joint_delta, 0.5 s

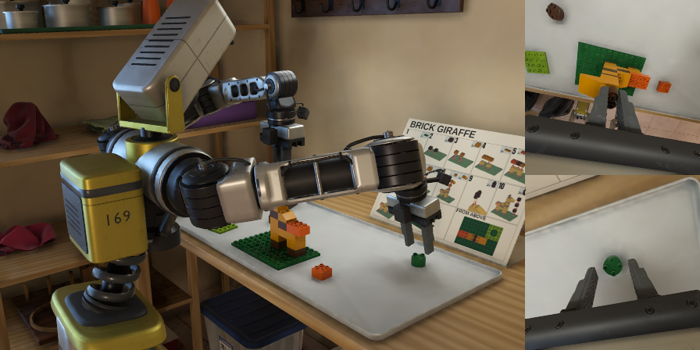R joints 103 39 -113 85 -89 67 46, 558 -221 56, 24 -1 -97, -1 -100 0, 46. L joints 106 22 -82 104 -72 100 88, 369 35 196, 0 1 -100, 5 -100 -1, 14. Torso joints 318. Base. Camera -346 -1005 549, 52 81 -27, 84 -54 -3

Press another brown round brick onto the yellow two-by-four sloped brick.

R499499500498501500499500 L501501487502500489498486 B500500500
